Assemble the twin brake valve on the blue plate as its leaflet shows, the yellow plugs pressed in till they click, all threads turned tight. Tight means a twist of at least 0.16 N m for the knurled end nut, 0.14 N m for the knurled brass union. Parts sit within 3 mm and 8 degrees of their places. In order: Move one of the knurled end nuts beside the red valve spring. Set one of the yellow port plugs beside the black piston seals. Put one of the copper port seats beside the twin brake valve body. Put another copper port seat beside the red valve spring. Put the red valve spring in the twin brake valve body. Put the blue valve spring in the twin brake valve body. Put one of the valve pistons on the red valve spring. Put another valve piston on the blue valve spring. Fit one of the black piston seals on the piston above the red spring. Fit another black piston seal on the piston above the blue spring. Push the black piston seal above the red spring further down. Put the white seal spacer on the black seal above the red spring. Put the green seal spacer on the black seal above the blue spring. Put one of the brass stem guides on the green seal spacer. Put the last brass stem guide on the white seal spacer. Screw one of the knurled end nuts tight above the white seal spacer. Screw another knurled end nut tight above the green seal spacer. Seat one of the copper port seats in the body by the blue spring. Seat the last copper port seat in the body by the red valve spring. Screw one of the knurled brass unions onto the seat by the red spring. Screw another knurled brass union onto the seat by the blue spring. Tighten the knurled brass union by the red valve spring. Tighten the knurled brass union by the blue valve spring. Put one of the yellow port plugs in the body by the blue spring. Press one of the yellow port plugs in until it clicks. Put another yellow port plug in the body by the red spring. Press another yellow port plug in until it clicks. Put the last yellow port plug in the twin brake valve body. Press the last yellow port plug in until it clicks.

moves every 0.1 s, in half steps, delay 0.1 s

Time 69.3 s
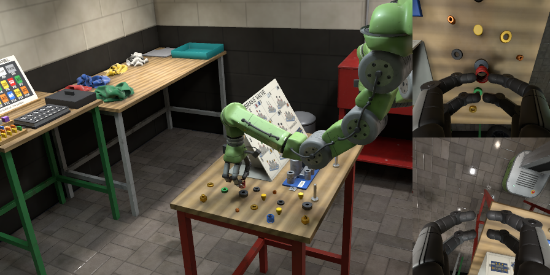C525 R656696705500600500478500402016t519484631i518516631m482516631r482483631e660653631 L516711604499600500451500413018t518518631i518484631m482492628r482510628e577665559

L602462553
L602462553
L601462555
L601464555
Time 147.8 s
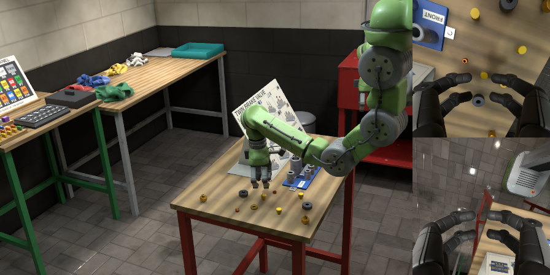C525 R656696705500600500478500402016t519484631i518516631m482516631r482483631e660653631 L533714592507600499482500402030t518523630i518477631m482477631r482523631e590668549

L449532446499456510500
L467524463497470508500
L482518479499482504500
L495508490499492502500
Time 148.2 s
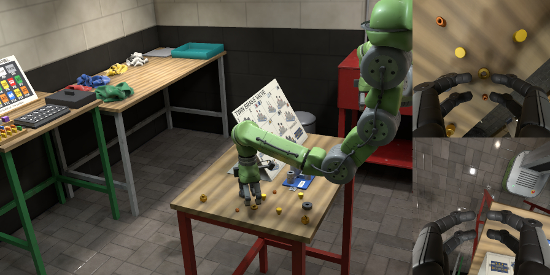C525 R656696705500600500478500402016t519484631i518516631m482516631r482483631e660653631 L522721581501600500515500401030t518523630i518477631m482477631r482523631e589671545

hold
hold
hold
hold
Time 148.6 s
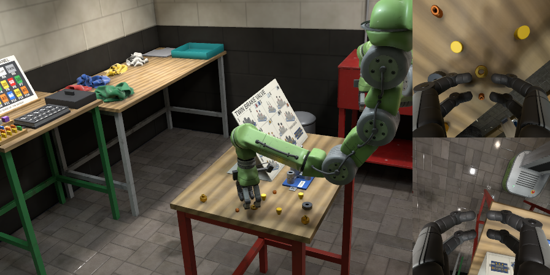C525 R656696705500600500478500402016t519484631i518516631m482516631r482483631e660653631 L521722579500600500519500402030t518523630i518477631m482477631r482523631e589672545

hold
L500500500
hold
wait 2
L502512501
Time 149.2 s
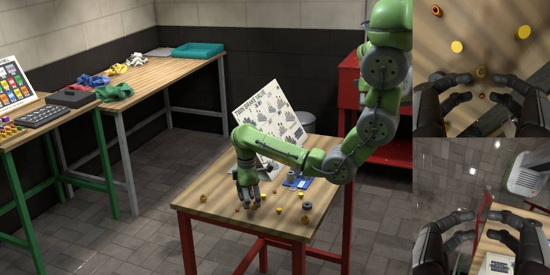C525 R656696705500600500478500402016t519484631i518516631m482516631r482483631e660653631 L521722580500600500518500402030t518523630i518477631m482477631r482523631e588671545

L502526501t500497500i500503500m500503500r500497500
L500526500t500495500i500505500m500505500r500495500
L501518498t500495500i500505500m500505500r500495500
L501508498i500505500m500505500r500495500
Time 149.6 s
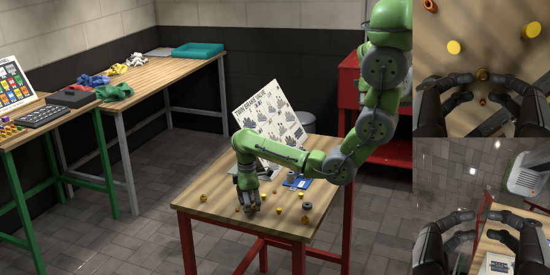C525 R656696705500600500478500402016t519484631i518516631m482516631r482483631e660653631 L521727580500600500518500402023t518519630i518480631m482480631r482519631e589672545

Lt500503500i500505500m500505500r500495500
Lt500501500i500502499m500502499r500498499
Lt500498498i500504497m500503497r500497497
L503496499i500503498
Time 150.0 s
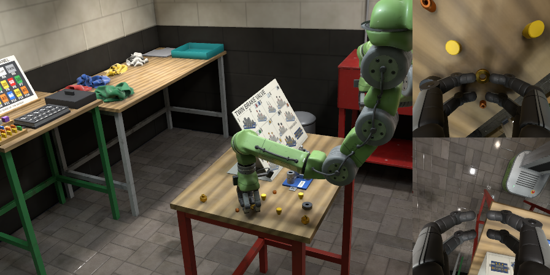C525 R656696705500600500478500402016t519484631i518516631m482516631r482483631e660653631 L521727580500600500518500402020t518520630i518484630m482485630r482515630e589672545

L508478507500502500500t500495499i500504499m500504499r500496499
L519458519499508502500i500505498m500504499r500496499
L539450539500518500500t500495499i500507498
L556448558500524500500t500495498i500508497m500503499r500497499
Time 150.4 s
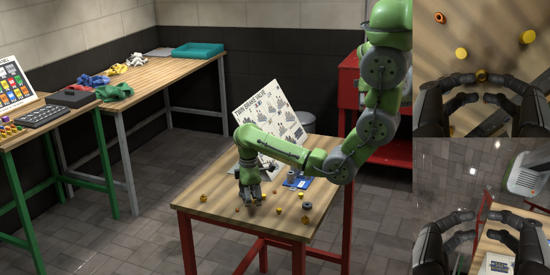C525 R656696705500600500478500402016t519484631i518516631m482516631r482483631e660653631 L524722583499600500514500401019t518518631i518483631m482489628r482511628e590672545

L564450570500528500500t500494498
L567454575500530500500t500494497m500502500r500498500
L567458575501530498500
L567458575501530498500
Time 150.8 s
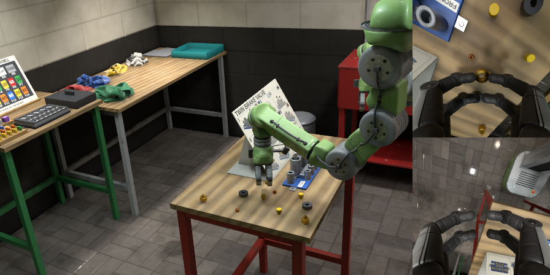C525 R656696705500600500478500402016t519484631i518516631m482516631r482483631e660653631 L537711598499600500493500400019t518518631i518483631m482492627r482508627e593670548

L565458574501530498500
L567456575501530498500
L568458573501532498500
L566460572501530498500
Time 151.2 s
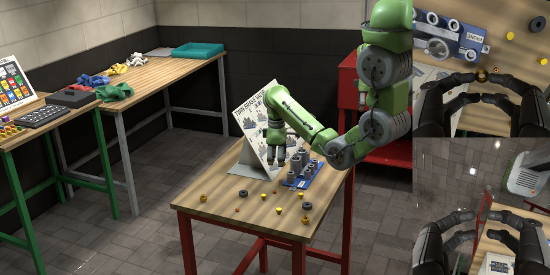C525 R656696705500600500478500402016t519484631i518516631m482516631r482483631e660653631 L552702615499600500471499404019t518518631i518483631m482492628r482508628e595666555

L559468566501528498500
L551478554503524499500
L534496535503514499500
L517510517502508501500
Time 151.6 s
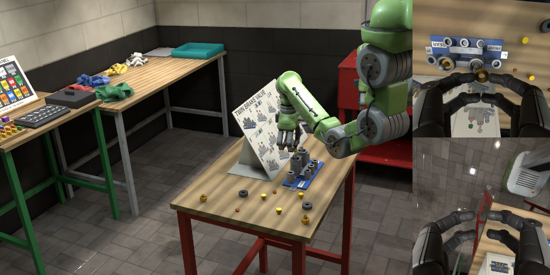C525 R656696706500600500478500402016t519484631i518516631m482516631r482483631e660653631 L564697628499600500453500412019t518518631i518483631m482492628r482508628e596661563

Le506472494
L501502498
L501498496501500498500
L501498496
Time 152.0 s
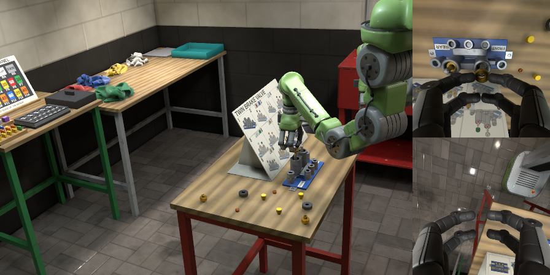C525 R656696705500600500478500402016t519484631i518516631m482516631r482483631e660653631 L565699630499600500451500413019t518518631i518483631m482492628r482508628e597663564

hold
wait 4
L499500496
hold
hold
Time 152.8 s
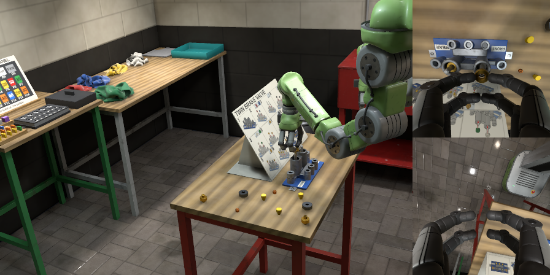C525 R656696705500600500478500402016t519484631i518516631m482516631r482483631e660653631 L565698630500600500451500413019t518518631i518483631m482492628r482508628e596662564

hold
L501510496
L501524496
L501530496
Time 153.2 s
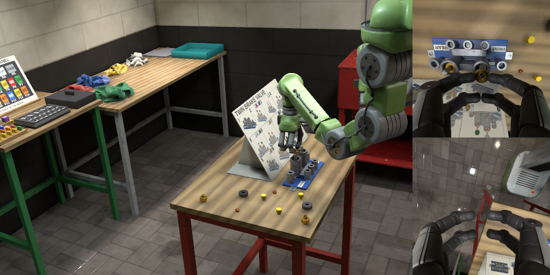C525 R656696705500600500478500402016t519484631i518516631m482516631r482483631e660653631 L565700629500600500451500413019t518518631i518483631m482492628r482508628e597663564

L501530498
L501524498
L501516498t500496498i500507497
L499506497500496500500t500499499i500502499
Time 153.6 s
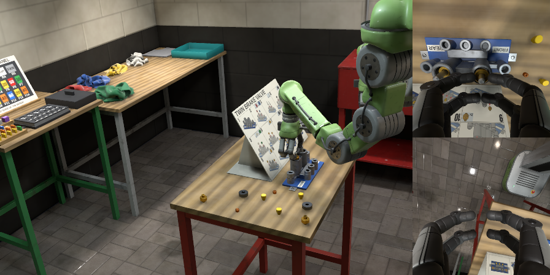C525 R656696705500600500478500402016t519484631i518516631m482516631r482483631e660653631 L565706629500600500451500413019t518518631i518483631m482492628r482508628e597666563

L499500496500494500500t500501500i500499500m500499500r500501500
Lt500502500i500498500m500498500r500502500
L501500496t500503500i500497500m500497500r500503500
Lt500506500i500493500m500489502r500511502
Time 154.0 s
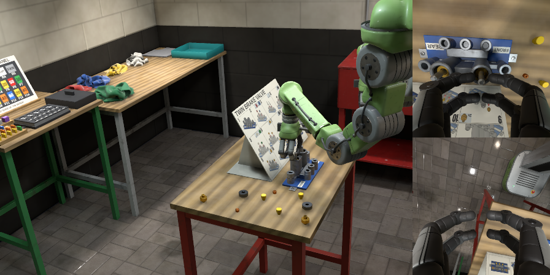C525 R656696705500600500478500402016t519484631i518516631m482516631r482483631e660653631 L565707629500600500453500412021t518519631i518482631m482491628r482509628e597667563

Lt500503499i500496499m500489502r500511502
Lt500501500m500491502r500509502
Lt500499500
L501494498
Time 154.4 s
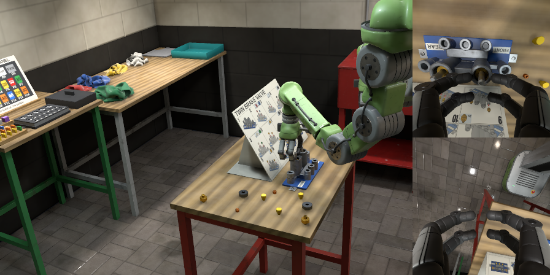C525 R656696705500600500478500402016t519484631i518516631m482516631r482483631e660653631 L565707629500600500453500412029t518523631i518478631m482480630r482520630e597667563

L501478498m500499501r500501501
L501462496
L501450496
L501448496r500501500
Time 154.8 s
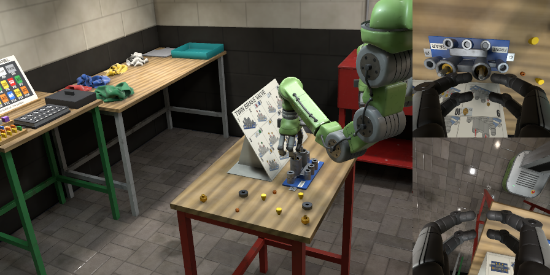C525 R656696705500600500478500402016t519484631i518516631m482516631r482483631e660653631 L565701629500600500453500412029t518522631i518478631m482479631r482521631e597665563

L501460498
L501474498
hold
hold
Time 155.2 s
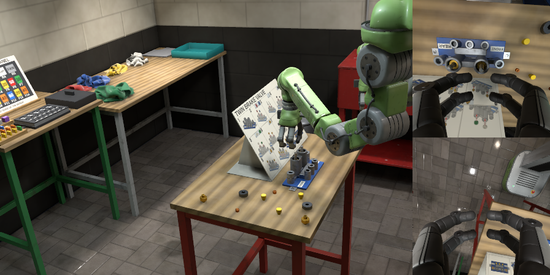C525 R656696705500600500478500402016t519484631i518516631m482516631r482483631e660653631 L565694629500600500453500412029t518522631i518478631m482479631r482522631e596660565

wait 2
Lt500502502i500498502m500498502r500502502
Lt500512510i500488511m500487511r500513511
Lt500531517i500469517m500468517r500531517
Lt500541513i500461513m500460513r500539513
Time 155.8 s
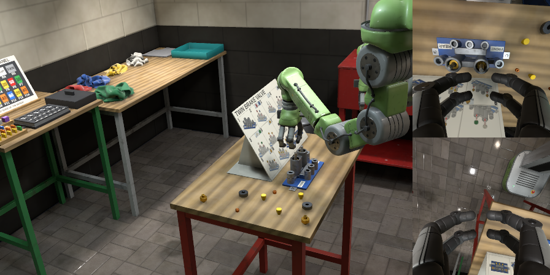C525 R656696705500600500478500402016t519484631i518516631m482516631r482483631e660653631 L565694629500600500453500412037t519526635i518474635m482475635r482526635e596659565

Lt500532505i500467505m500466505r500533505
Lt500521499i500477499m500477499r500522499
hold
Li500495499r500505499
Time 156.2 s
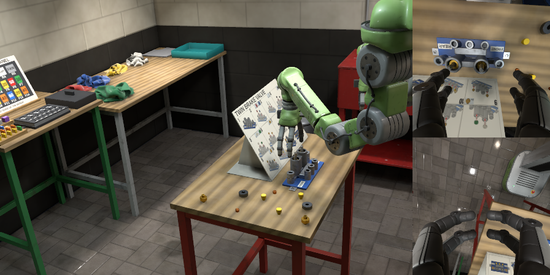C525 R656696705500600500478500402016t519484631i518516631m482516631r482483631e660653631 L565694629500600500453500412122t519569648i518431648m482430648r482569648e596659565

hold
L501494490t500492500i500506500m500506500r500494500
L502490475500498500500t500487500i500512500m500512500r500488500
L505490463500496500500i500511500m500511500r500489500
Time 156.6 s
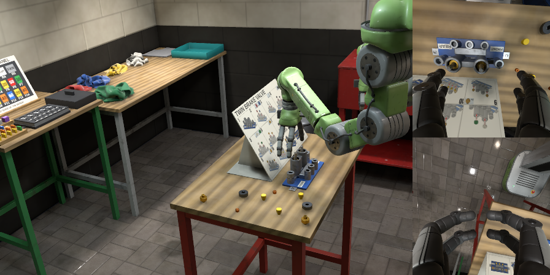C525 R656696705500600500478500402016t519484631i518516631m482516631r482483631e660653631 L565694629500600500453500412126t519571647i518428647m482428647r482572647e596659564

L505496455500496500500t500492499i500511499m500510499r500490499
L503500455500496500500t500495500i500511500m500510500r500489500
L503504455500496500500t500496500i500511500m500511500r500489500
L503506455500496500500t500495500i500512500m500511500r500488500
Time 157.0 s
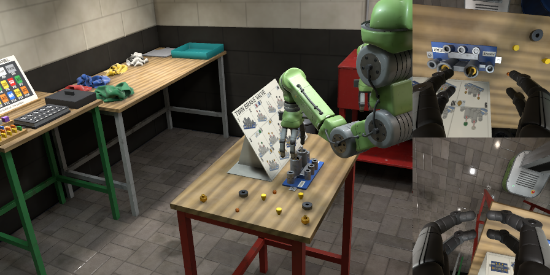C525 R656696705500600500478500402016t519484631i518516631m482516631r482483631e660653631 L566693621500600500456500410099t519558647i518444647m482443647r482556647e599658557

L505506455500496500500t500493500i500512500m500511500r500489500
L505506455500496500500t500492500i500512500m500511500r500488500
L506506453498496499500t500492500i500512500m500511500r500488500
L504506453498496499500t500492500i500512500m500511500r500488500
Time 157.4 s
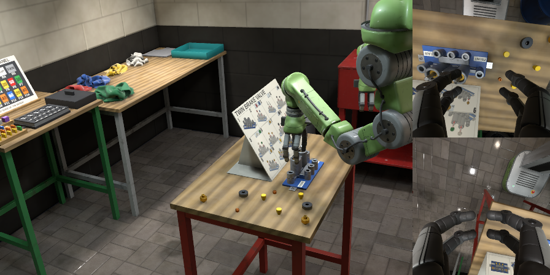C525 R656696705500600500478500402016t519484631i518516631m482516631r482483631e660653631 L566694611500600501458501409077t519550647i518458647m482456647r482542647e602660549

L503506455500496500500t500491500i500512500m500512500r500488500
L503506455499496502500t500491500i500512500m500512500r500488500
L505506455499496502500t500489500i500505500m500507500r500494500
L505506455500496500500t500488500i500505500m500506500r500495500
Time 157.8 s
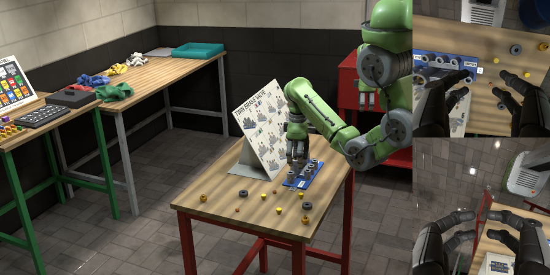C525 R656696705500600500478500402016t519484631i518516631m482516631r482483631e660653631 L567695602500600500461500408051t519539647i518472647m482470647r482528647e606661541

L505506455498496499500t500488500m500504500
L503506455498496499500t500497499i500507499m500507499r500494499
L503506455500496500500t500498500i500501500m500502500r500499500
L505508455500496500500t500497500i500499500r500501500
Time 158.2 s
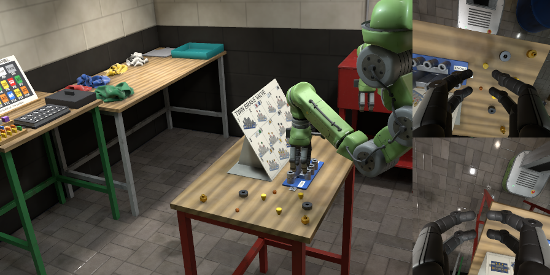C525 R656696705500600500478500402016t519484631i518516631m482516631r482483631e660653631 L568697592500600500464500407033t519526647i518478647m482477647r482522647e610662534

L505508457m500499500
L505512457498496499500
L504516459500496500500
L503522461500496500500
